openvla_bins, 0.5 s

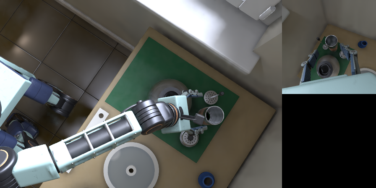R 175 54 1113, 57 -1 82, 13 99 -8, 88. Base. Camera 1345, 1 -8 -100

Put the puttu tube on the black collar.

148 137 123 128 131 123 162 128 128 128
